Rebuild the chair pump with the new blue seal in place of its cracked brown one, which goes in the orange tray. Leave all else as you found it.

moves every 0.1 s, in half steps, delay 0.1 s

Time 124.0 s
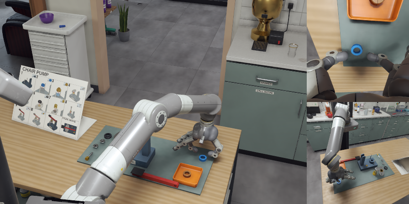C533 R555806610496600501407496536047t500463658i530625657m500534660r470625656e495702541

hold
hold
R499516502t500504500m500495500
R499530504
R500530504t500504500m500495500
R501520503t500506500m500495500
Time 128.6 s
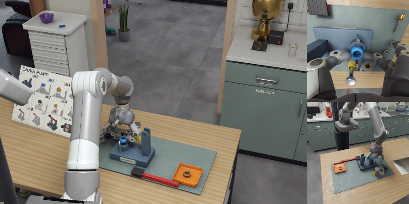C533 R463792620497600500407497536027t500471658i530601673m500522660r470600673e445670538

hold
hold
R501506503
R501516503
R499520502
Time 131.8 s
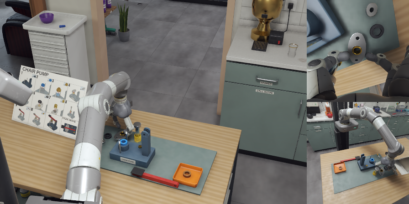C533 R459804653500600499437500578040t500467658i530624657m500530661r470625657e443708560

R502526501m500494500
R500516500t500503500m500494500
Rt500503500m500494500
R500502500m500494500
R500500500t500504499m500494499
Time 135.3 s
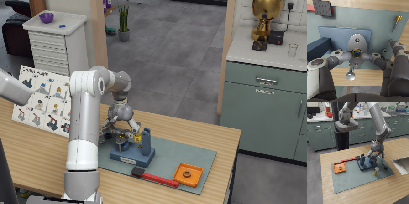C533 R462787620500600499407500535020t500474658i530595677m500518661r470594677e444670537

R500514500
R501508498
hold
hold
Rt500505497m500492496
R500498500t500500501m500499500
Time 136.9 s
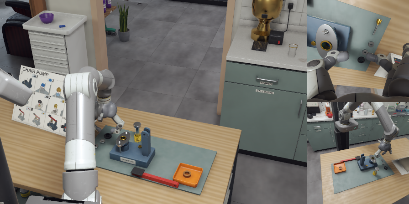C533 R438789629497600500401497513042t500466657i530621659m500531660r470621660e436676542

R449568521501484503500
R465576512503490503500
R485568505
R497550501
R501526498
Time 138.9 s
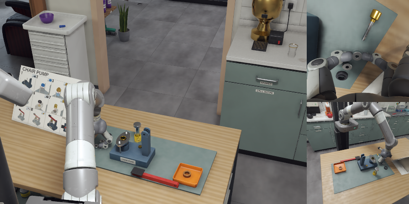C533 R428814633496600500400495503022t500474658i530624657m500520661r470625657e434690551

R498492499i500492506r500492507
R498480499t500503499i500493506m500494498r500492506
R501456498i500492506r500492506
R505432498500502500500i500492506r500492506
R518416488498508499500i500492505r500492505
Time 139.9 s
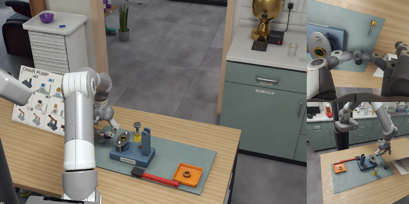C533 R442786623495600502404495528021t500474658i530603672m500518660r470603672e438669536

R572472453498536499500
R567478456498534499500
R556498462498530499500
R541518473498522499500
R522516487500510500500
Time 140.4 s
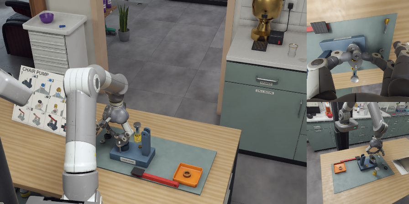C533 R458784612496600503417495555021t500474658i530601673m500518660r470600674e442662529

R506506496500502500500
hold
hold
R499508504497500497500
R499516504
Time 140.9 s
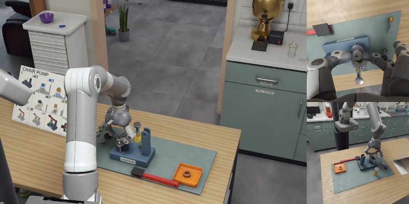C533 R459785612497600502417496556021t500474658i530601673m500518660r470600674e442663530

R497520503499500497500
R498518499
hold
R500502500
hold
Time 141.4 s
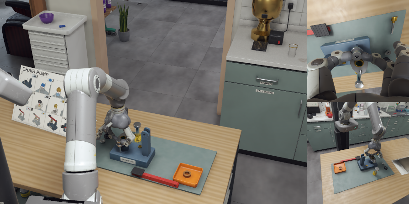C533 R459789612498600501417498556021t500475658i530601673m500518660r470600674e441664532

hold
R500500500m500496499
R500498500t500501500m500499500
R500494500499500497500t500499500m500501500
R503492497497500497500t500498500m500502500
R506492490497500497500t500496499m500503499
R511496483
R520500497t500499500
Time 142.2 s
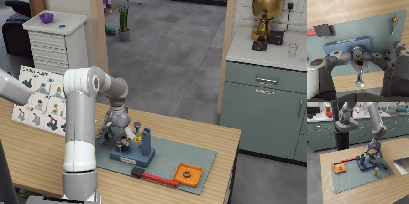C533 R459787611500600500417500556026t500473658i530601673m500522661r470600674e440664531

R530502516
R538502519t500501500m500495498
R532502512t500501500m500494498
R487502521m500493498
R443502536i500503498m500498499r500503498
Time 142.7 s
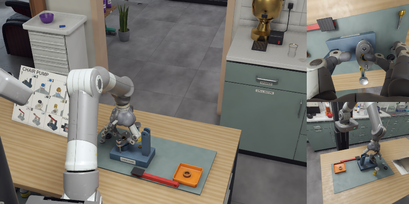C533 R466787614500600499417500556029t500472657i530601673m500524660r470600674e443666533

R448500516t500501500i500513492m500502500r500514492e472506506
R479500481i500518489r500516490
R482500458t500502500i500515490m500503501r500514490
R465500458t500503499r500505496
R457500479t500504499i500502498r500505495
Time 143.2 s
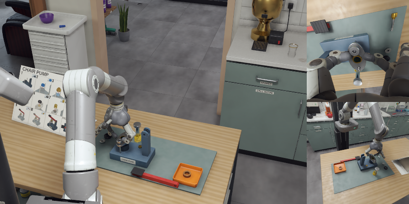C533 R457787613500600500417500556031t500470659i530618663m500524660r470614666e438664531

R465504490t500506498i500501499
R510504480i500501499
R554502466t500507498
R552498484t500502500r500507494
R523498518t500499500i500504497r500508493
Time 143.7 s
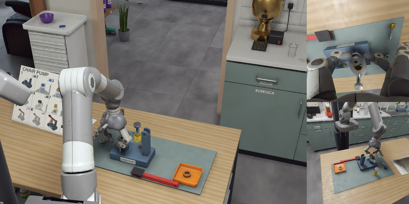C533 R458788607501600500417501556027t500474657i530613666m500525660r470614666e439662528

R518502537i500505496m500498499
R530502538i500506495r500507494
R539500520i500505496m500496499r500507494
R530500510i500505496
R484502524i500505496m500494498r500503498
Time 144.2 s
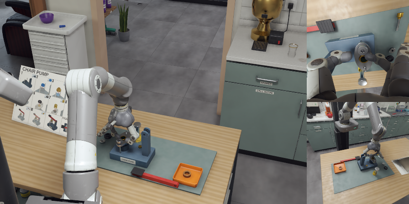C533 R466787613500600500417500556030t500474657i530616664m500527661r470618663e443666533

R442502537i500505496r500503497
R449500514i500505496m500499500r500505496
R478500480i500505496m500501501r500505496
R481502460
R464502456t500501500m500501500
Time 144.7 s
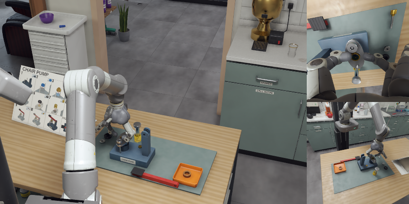C533 R459787616501600500417501556029t500471658i530623659m500523660r470624657e440665533

R454502475t500503500i500502498m500501500e477486482
R465504490
R510502480t500507498r500502498
R557500464t500507498
R552500484t500503499i500503497
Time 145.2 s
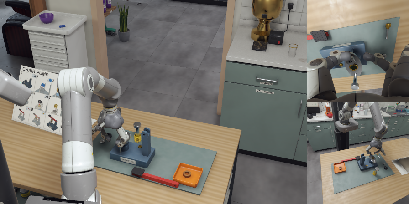C533 R455788608501600500417501556028t500473658i530622659m500524660r470623659e439662528

R521500519t500499500
R517502539r500503497
R530502538
R539502520m500497499
R530502510m500496499
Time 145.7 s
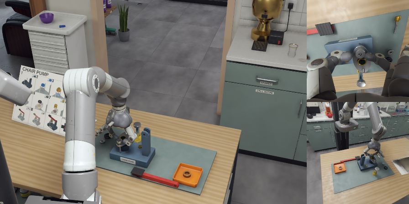C533 R464788613500600500417500556031t500473658i530622659m500528661r470622659e442665533

R484502524m500494498
R442500537
R448500516m500499500
R478500480m500501500
R482502458t500501500
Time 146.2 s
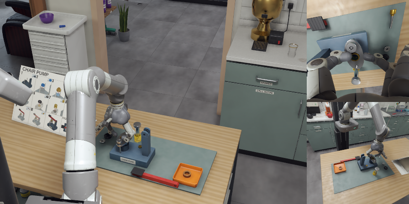C533 R459788618501600500417501556028t500472658i530622659m500523660r470622659e440667534

R464502456
R455500478t500503499
R465502490t500505498
R510504480t500508497e498490488
R554502466t500507497
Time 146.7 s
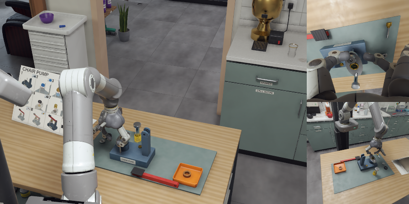C533 R452788610500600500418501557031t500469659i530622659m500524660r470622659e437663530

R552498484t500502499
R523498518t500499500r500504496
R518502537t500498501m500499500
R530502540
R539502520m500497500
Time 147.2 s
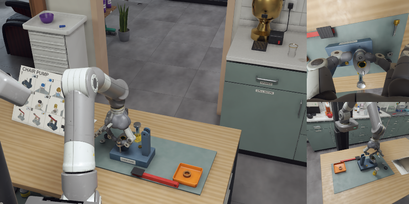C533 R461788611500600500417500556030t500474657i530622659m500527660r470622659e441665532

R533502509m500496499
R499502513m500494498
R470500522m500496499
R472500517m500499500
Rm500501500
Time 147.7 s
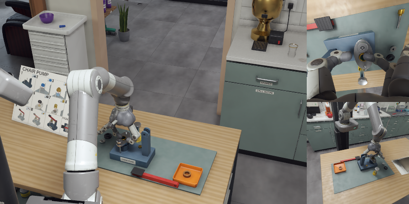C533 R462788616500600500417500556027t500473658i530622659m500523660r470622659e441667535

hold
R502498501
R497500503
R483500510
R473500515
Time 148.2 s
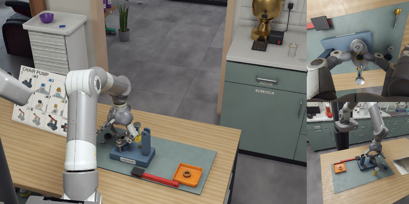C533 R462788617500600500417500556028t500473658i530622659m500524660r470622659e441668535

R477500497
R489500474
R482502458t500501500
R463502457
R456500476t500504499
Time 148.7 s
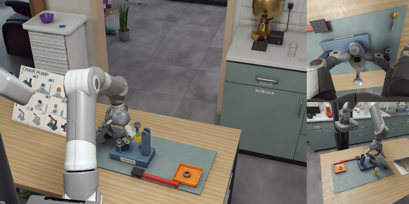C533 R458788613500600500417500556031t500470659i530622659m500524660r470622659e439664531

R465504490
R512502481t500507497
R554500466t500507497e517486483
R550498483t500503499
R521500517t500500501
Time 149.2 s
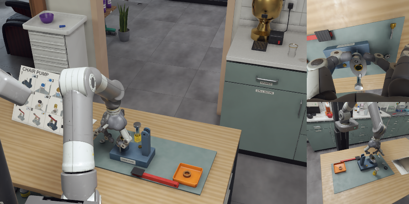C533 R458788607500600500417501556027t500474657i530622659m500524660r470622659e439662528

R517502539t500498501m500499500
R531502540
R539502520m500497500
R530502510m500496500
R482502523m500494499
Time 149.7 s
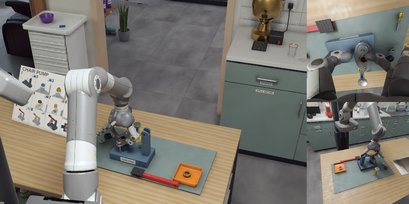C533 R465788613500600500417500556031t500474658i530622659m500529661r470622659e442666533

R442500537m500496499
R449500514m500500499
R478500480m500501500
R481500460
R466502456
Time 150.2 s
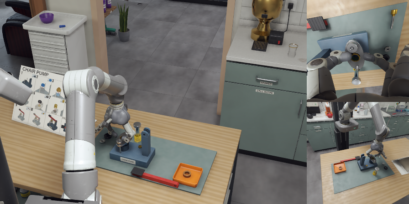C533 R459788616501600500417501556029t500471659i530622659m500524660r470622659e439666533

R454502475t500503499
R465504490t500505499
R510502480t500507498
R557500464t500507498
R553498485t500503499
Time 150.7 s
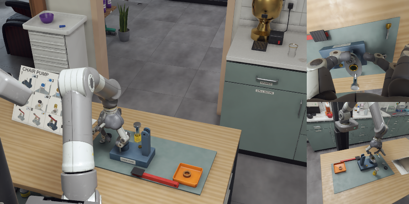C533 R454788609501600500417501556028t500472658i530622659m500524660r470622659e438663529

R522498520t500499500
R517502539
R530502538m500497499e504522527
R539502520m500497499
R529502509
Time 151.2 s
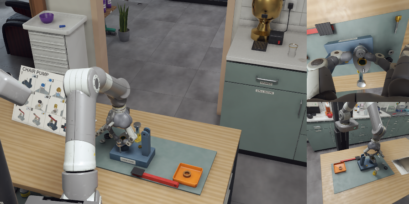C533 R464788613500600500417500556031t500473658i530622659m500528661r470622659e442666533

R482502523m500494498
R442500537m500498499
R448500516
R478500480m500501500
R482500458
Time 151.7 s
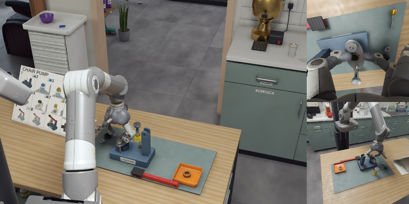C533 R459788618501600500417501556028t500472658i530622659m500523660r470622659e439667534

R466500456t500502499
R455500478
R465504490t500505498
R510502480t500507497
R556500466t500507498
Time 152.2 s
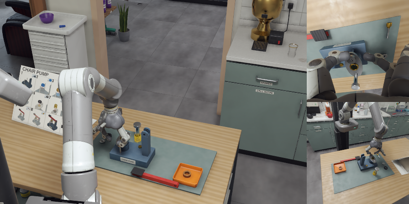C533 R452788610500600500417500556031t500469659i530622659m500524660r470622659e437663530

R553498485t500502500
R523498518t500500501
R517502539t500498501
R530502540
R539502520t500499500m500497500
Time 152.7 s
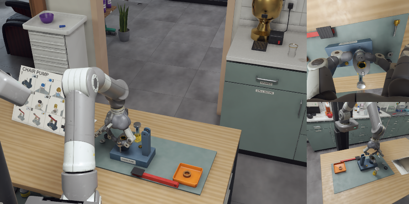C533 R461788611500600500417500556029t500474658i530622659m500527660r470622659e442665532

R532500506
R501500513m500493499
R472502521m500494498
R472502517m500498499e480510507
Rm500501500
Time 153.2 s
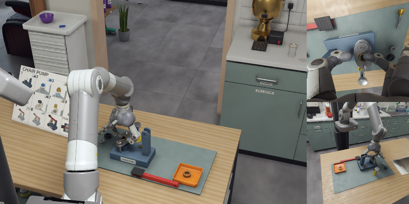C533 R464788615500600499417500556026t500473658i530622659m500523660r470622659e442667535

R500498500
hold
R497498503500498500500t500496500m500505500
R487482512500490500500t500493500m500508500
R475466525501480503500
